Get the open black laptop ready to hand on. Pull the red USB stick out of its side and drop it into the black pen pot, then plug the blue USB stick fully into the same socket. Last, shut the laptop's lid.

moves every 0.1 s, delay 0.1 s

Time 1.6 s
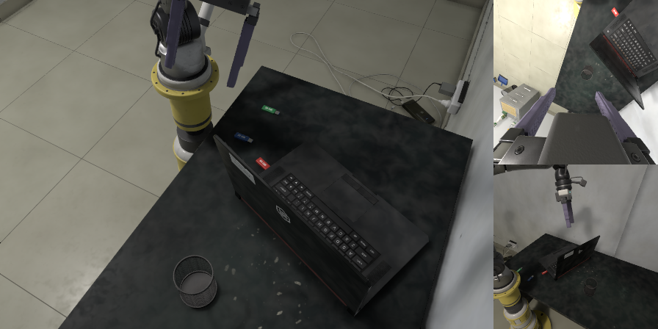C554 R482599362472594479595524482080e465549439

hold
R501504502
R502511505
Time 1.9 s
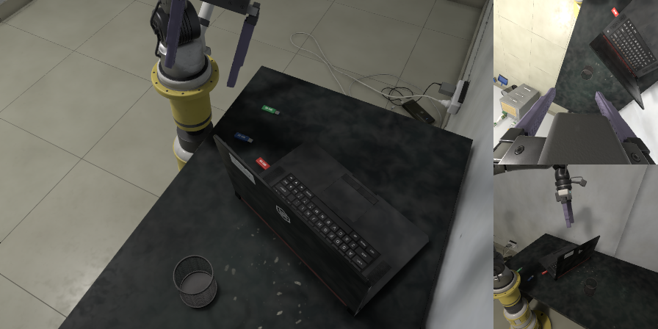C554 R482599362472594479595524482080e465549439

R505523511499502497500
R509536517497507492500
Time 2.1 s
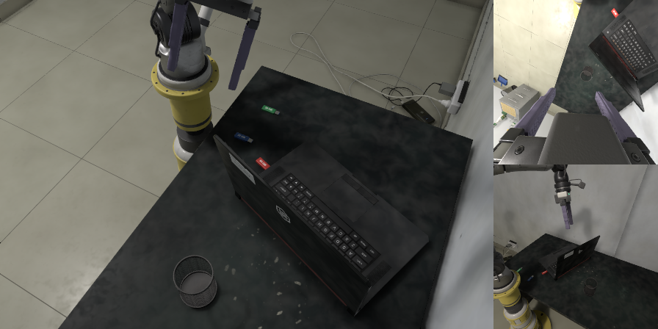C554 R483602364473594479595524482080e464549440

R512546521495517486500
R514551524493529481500
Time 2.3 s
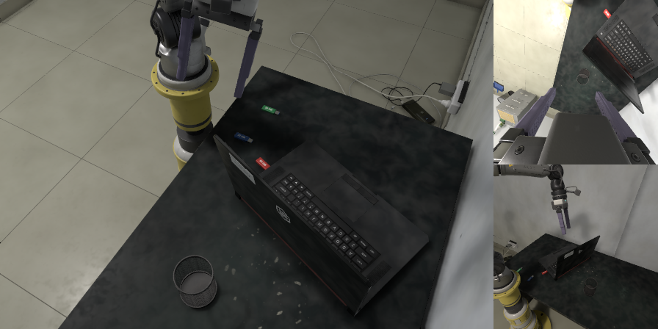C554 R485611368478595478595516474080e462549443

R515553525494536478500
R514552525496540477500
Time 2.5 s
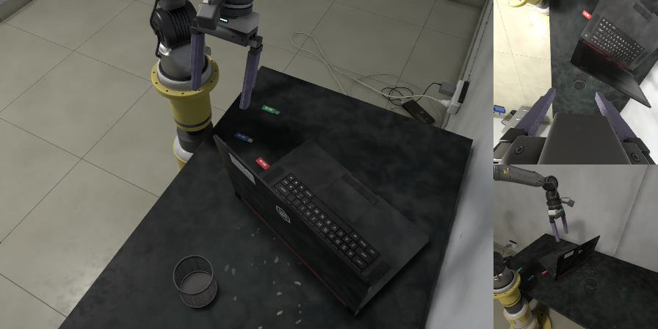C554 R488620372485596477590504457080e460549448

R514551525498541477500
R514550524501541477460
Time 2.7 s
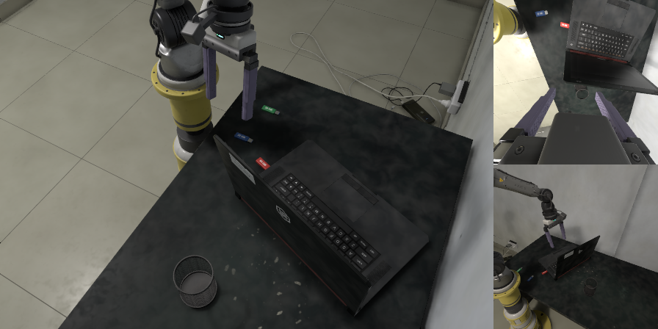C554 R491634379497597477567485427080e458550452

R514550524503540478500
R513550524503540481500
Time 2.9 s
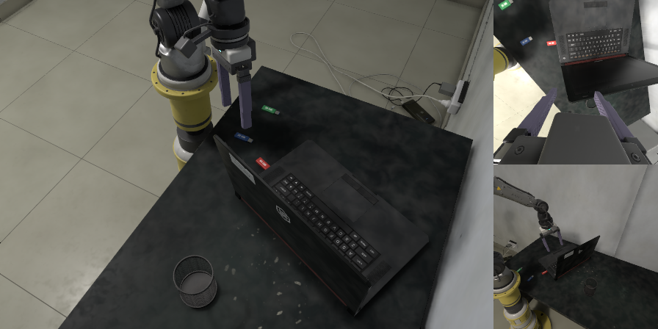C554 R494645384507597478539477411068e456551454

R513550524503540482500
R513550523502540481500
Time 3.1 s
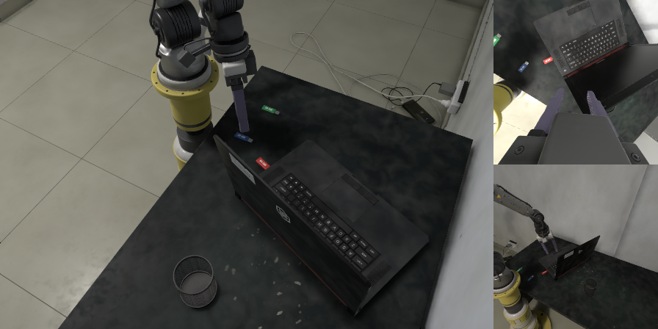C554 R496654388512597478515476404046e457552453

R512546521501537481500
R512541519502532482500
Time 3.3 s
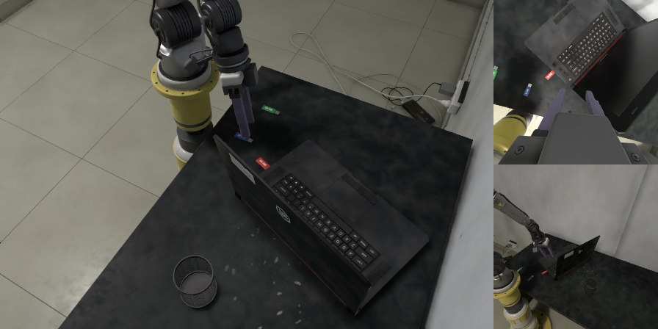C554 R500668395520594474475479405040e458554451

R511538517502529483500
R511542520505529486500e522520480
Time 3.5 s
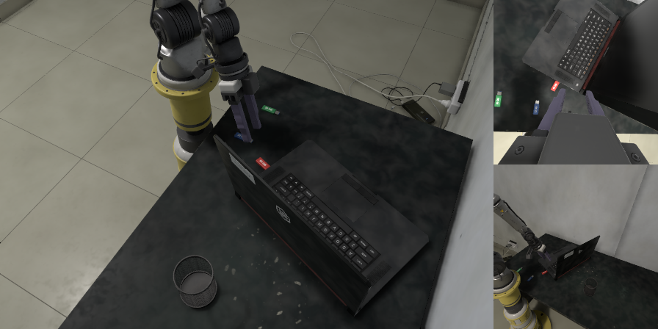C554 R502676399525592470452485414040e460556448

R512548524509528489500e531527477
R512549525508520494500e540530477
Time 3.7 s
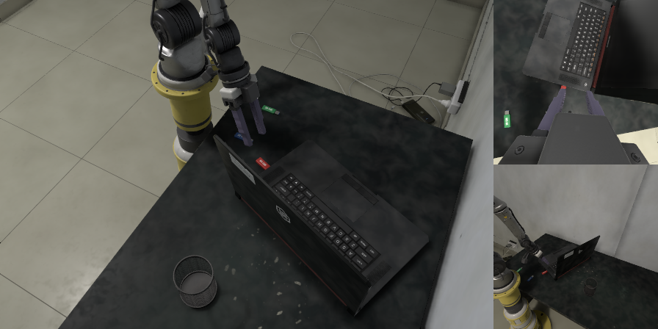C554 R503684402527591468437492423040e465560444

R510546523505510500500e543530481
R507534517503503502500
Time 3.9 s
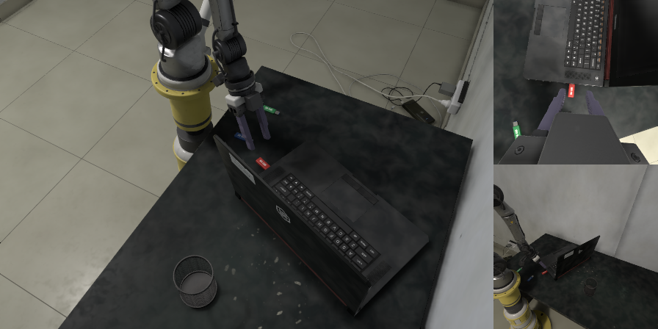C554 R506697409526592470424500435040e474567438

R505521511501499501500
R503509505
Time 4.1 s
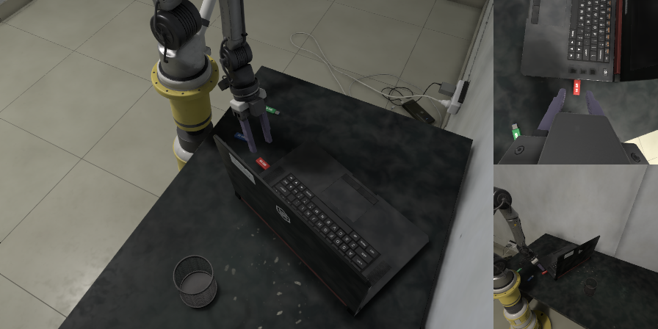C554 R507704412524593471423500436040e482573436

hold
R500500500501499499500
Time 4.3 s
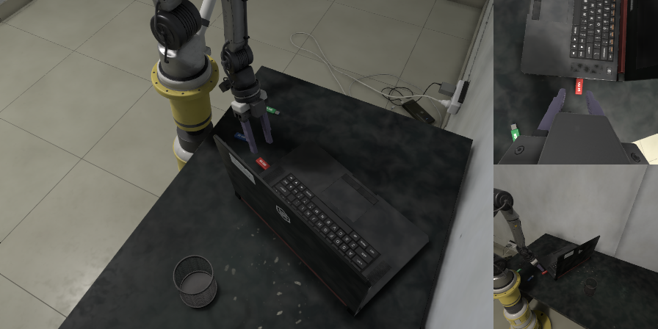C554 R508705413524593471424499435040e485575436

R500500500
hold
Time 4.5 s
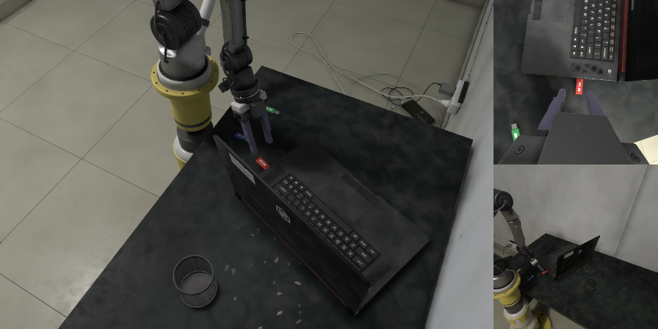C554 R508705413525593472424500435040e484575436

R500500500
R500506498500500501500
R501513495
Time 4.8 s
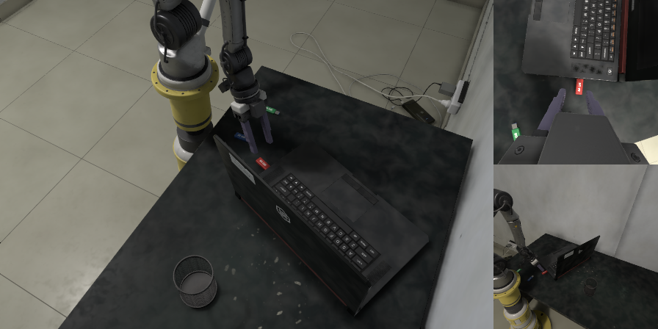C554 R508705413525593472424501435040e483575436

R500519493501500501500
R500522491502500501500
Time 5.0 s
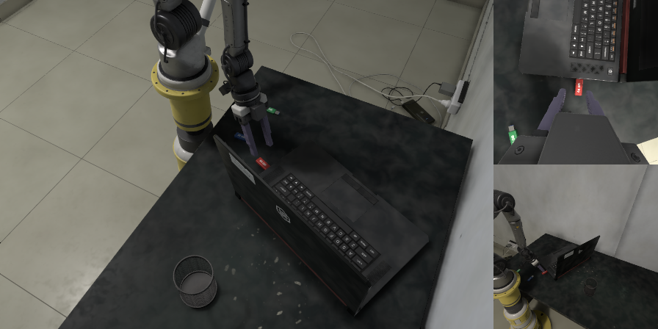C554 R508708412524593472424500435040e486577434

R500520493
R501515496
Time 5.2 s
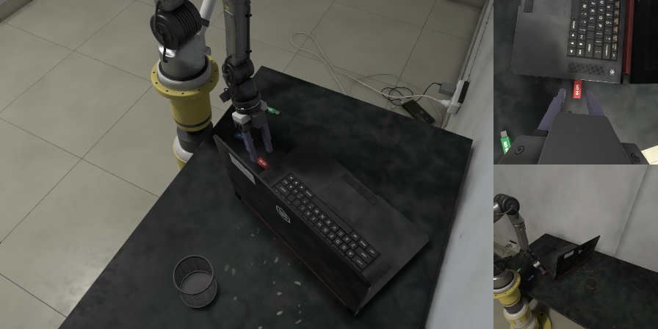C554 R508713410523594473424500435040e488582430

R501508498
R500503500
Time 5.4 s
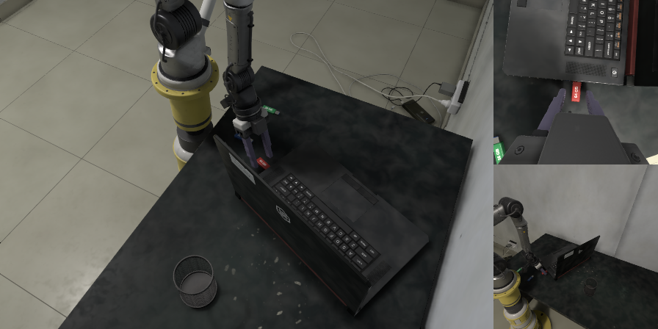C554 R508716409523594474424500435040e490585428

hold
R500500500500500500460
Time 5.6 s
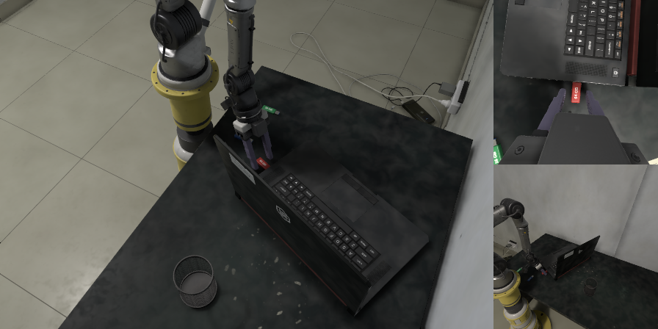C554 R508717409523594474424500435040e490586428

hold
hold
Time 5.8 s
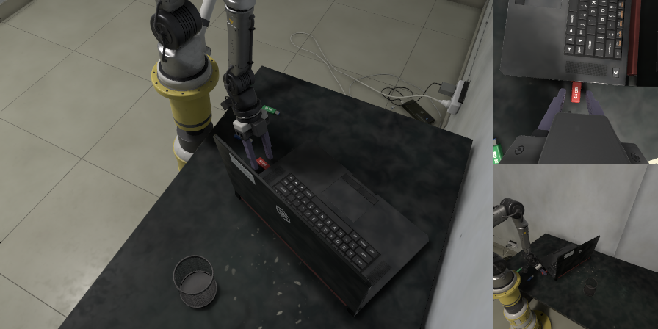C554 R508717409523594474424500435035e490586428

hold
hold
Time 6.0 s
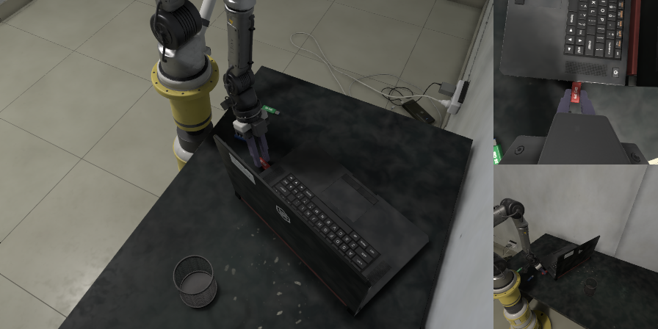C554 R508717409523594474424500435017e490586428

hold
R498500502
R496500505
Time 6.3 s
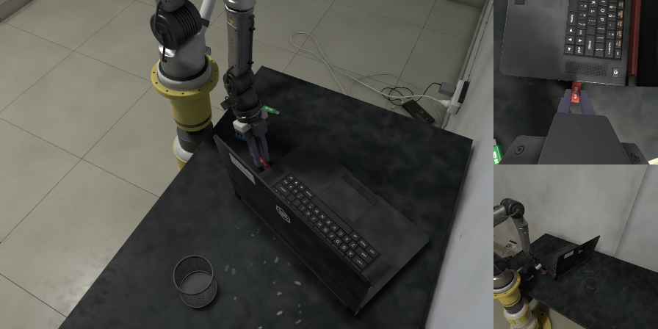C554 R508717409523594474424500435017e490586428

R493500509
R490500512
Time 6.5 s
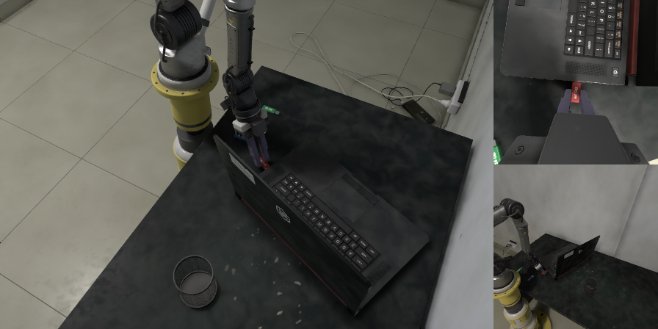C554 R508717409524593472424500435017e490586428

R489500513
R491498510
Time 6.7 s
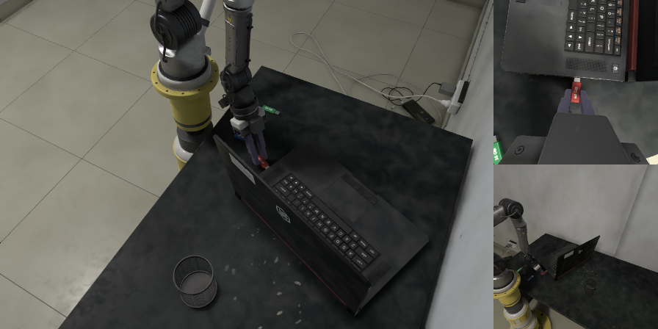C554 R507717410524593472424500435017e490586429

R496492505
R497487504
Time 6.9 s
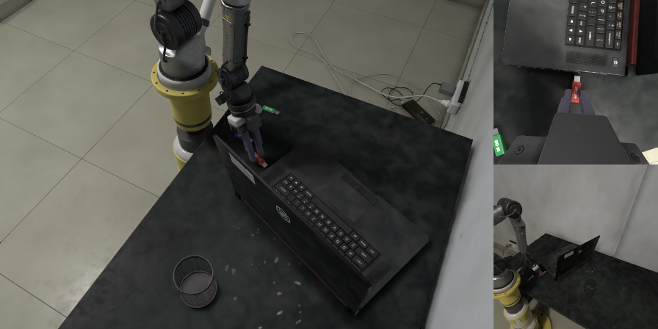C554 R504716413523594474424500435017e489585430

R499491502
R500497500
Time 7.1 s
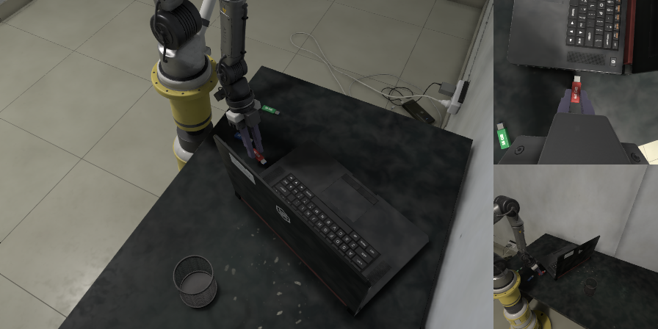C554 R504713414523594474424500435017e487582432

hold
hold
R499493499501499501500
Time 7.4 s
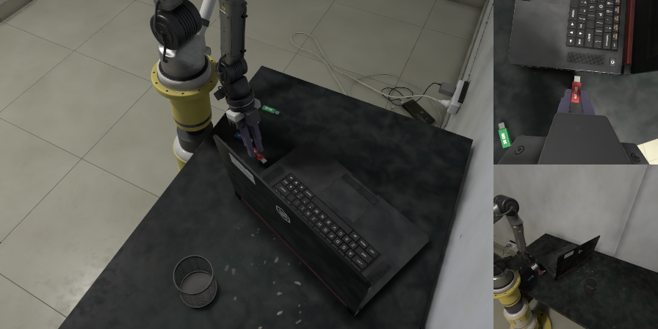C554 R504713414523594474424500435017e487582432

R498485498502499501500
R495473496503500501500
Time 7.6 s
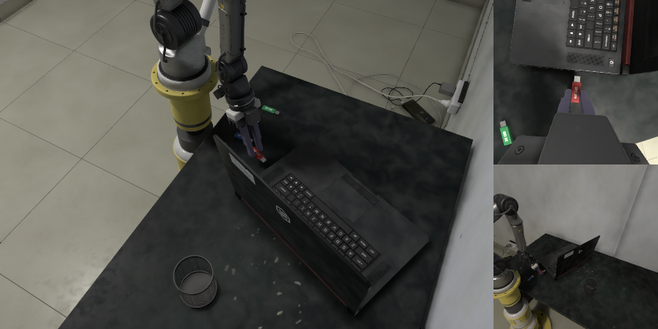C554 R503711413523594475425500434017e486580432

R487465493504501502500
R472465487503507502500
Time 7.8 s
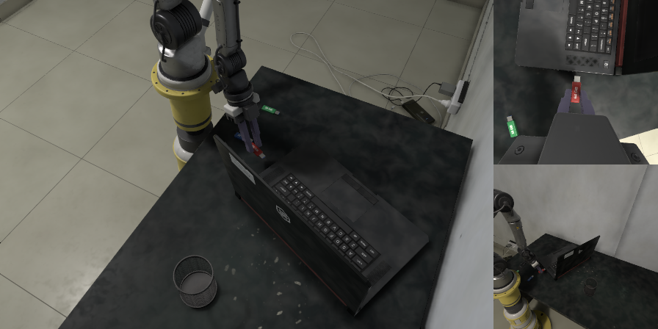C554 R502704412522595477425502434017e481575434

R458471481500515501500
R450478476498521501500
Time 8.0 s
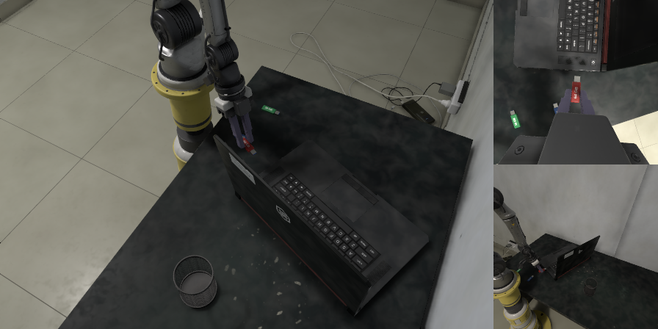C554 R495697409519596477420502440017e472568437

R446485473497525501500
R445491468495528499500e483498507
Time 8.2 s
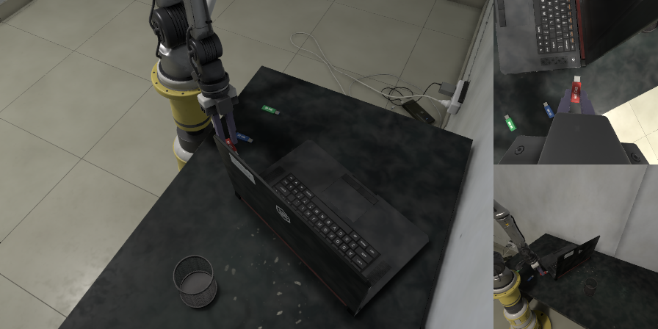C554 R487693405516595474413501450017e464564441

R447494462493528499500e489501494
R457496453492522499500e495502476
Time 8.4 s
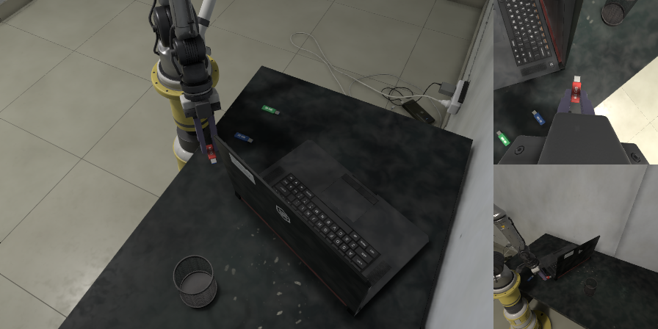C554 R473691397510594467404501474017e460564443

R470496444492515500500
R483496439492509500500
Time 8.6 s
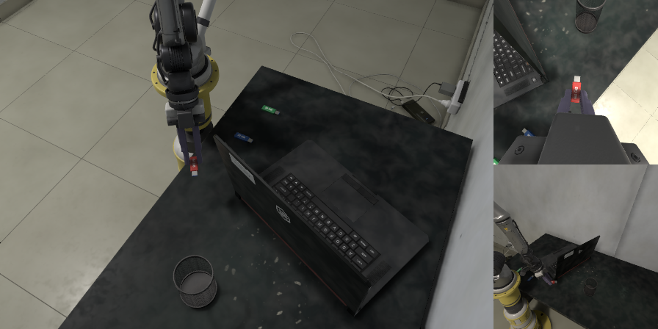C554 R466690386505592461401500488017e459564439

R493496437492504500500
R499496437492502500500
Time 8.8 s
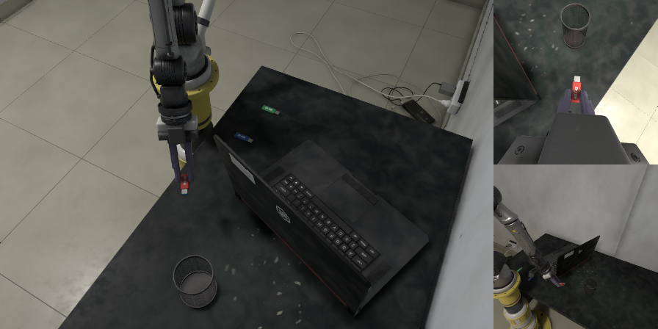C554 R463689372503589455400500493017e459565432

R503496438493501499500
R507498439494499499500
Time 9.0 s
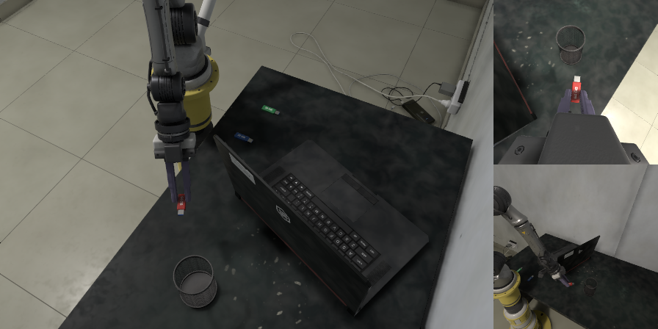C554 R463688359503587451400500494017e459568425

R511499440495498500500
R515501446496497500500
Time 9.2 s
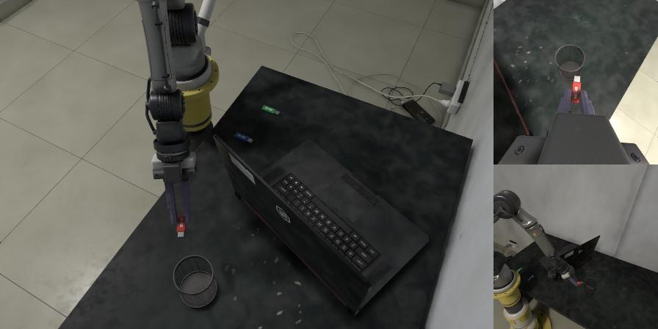C554 R465687346504585448400500493017e460570417

R517502454498496500500
R514502468
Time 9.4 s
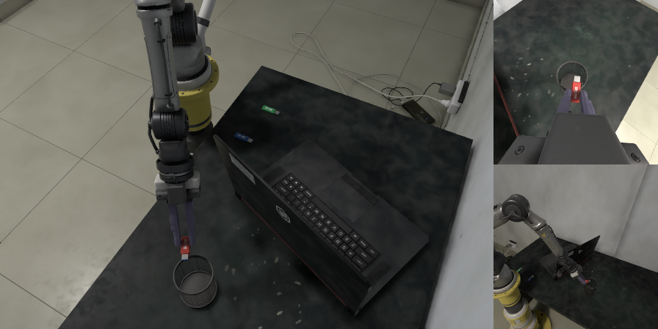C554 R468688334505584446400500491017e461574410

R509501480
R505501491499499500500
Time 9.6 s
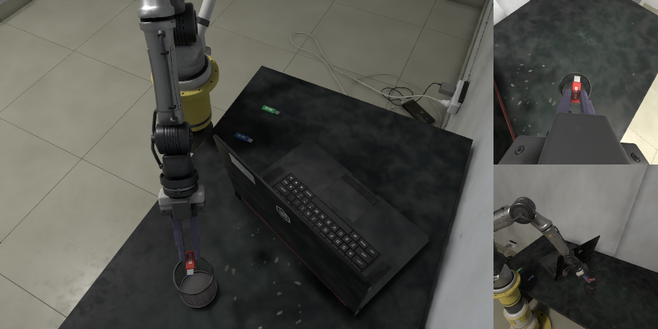C554 R471688328506584446401500489017e462576405

hold
hold
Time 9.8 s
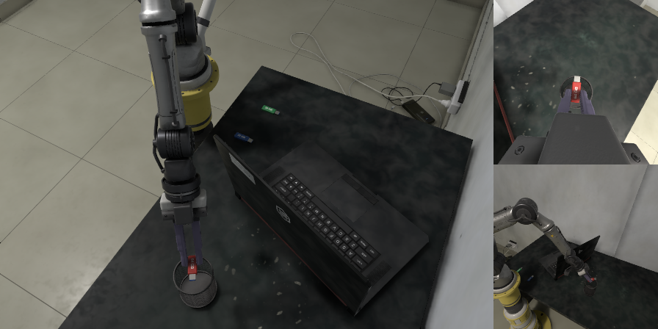C554 R472688327506584446401500488017e463577404

hold
R500504500
R499510500
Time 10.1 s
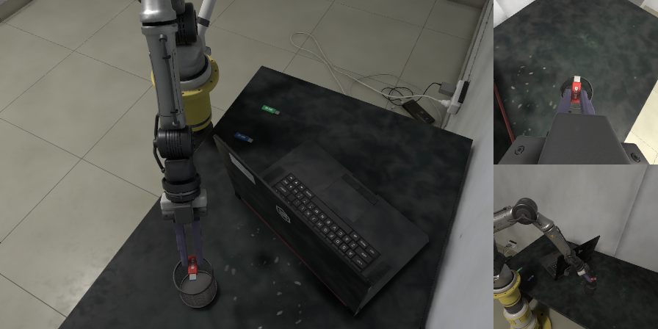C554 R472688327506584445401500488017e463577404

R499517500
R499520500
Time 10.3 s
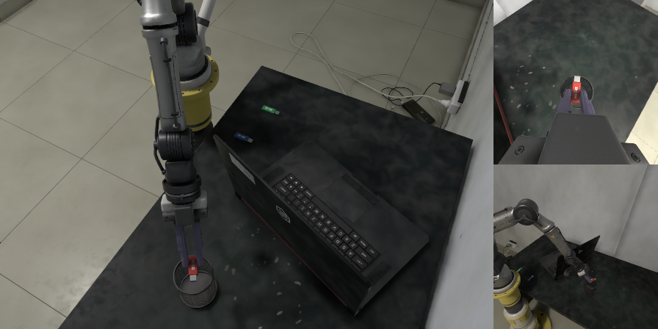C554 R472690327506584445401500488017e463578403

R499518501
R499512500500500500514
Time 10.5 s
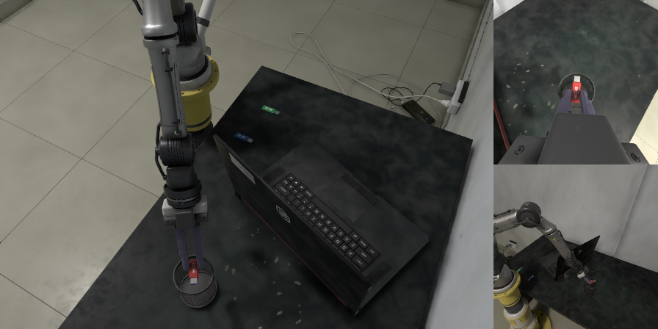C554 R472695327506584446401500488017e463581400

R500507500
hold
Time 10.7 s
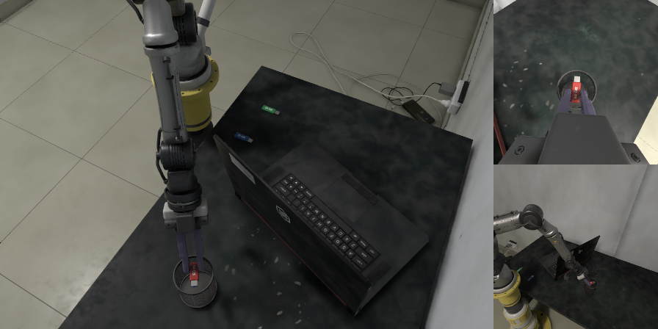C554 R471697327506584445401500488025e463583399

hold
hold
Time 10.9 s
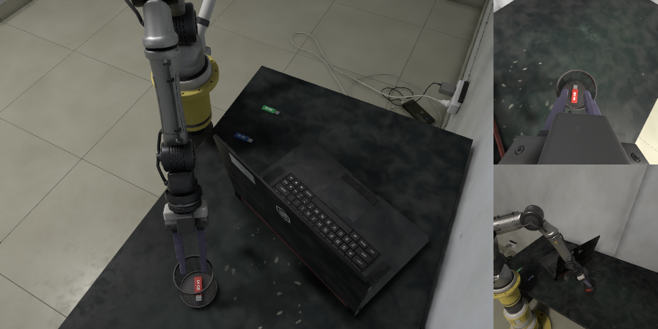C554 R472698327506584445401500488031e463583398

hold
R500494502
R499486505
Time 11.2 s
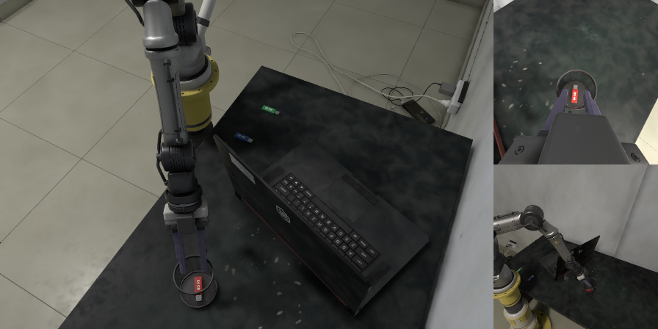C554 R472698327506584445401500488031e463583398

R498475510
R496469517500501500509
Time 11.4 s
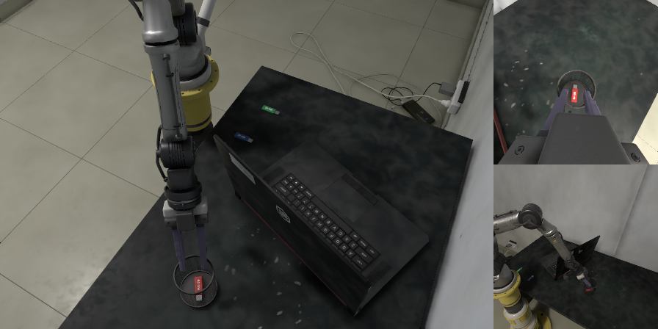C554 R471695328506584445401500488031e463581400

R492475528501502500500
R487486539502502500500
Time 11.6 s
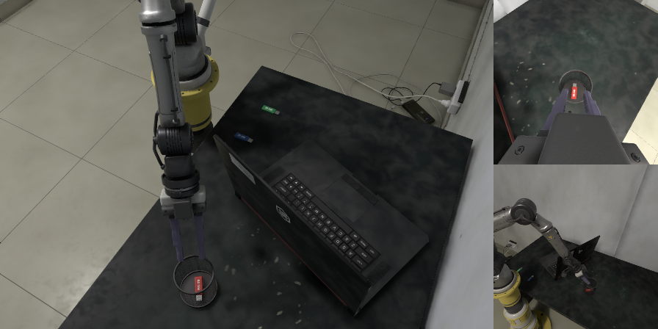C554 R471688332506584445401500489034e462576406

R486496548503503500500
R487501555504503500500
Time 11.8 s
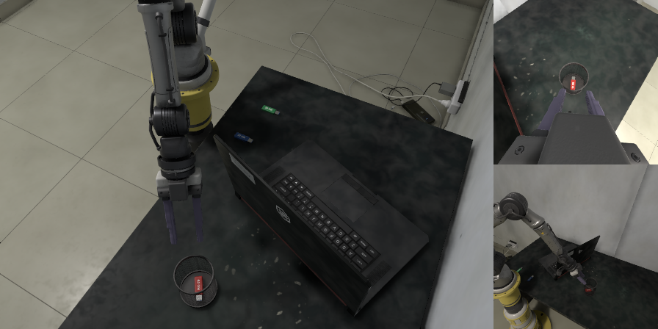C554 R469685337505584446400500490040e461571414

R489504559506502500500
R493505559507501501500
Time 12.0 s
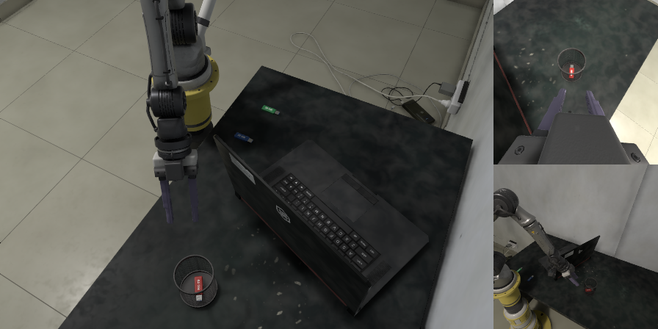C554 R465685352504586448400500493040e460568421

R497506560507500501500
R502506560508497500500e500490527
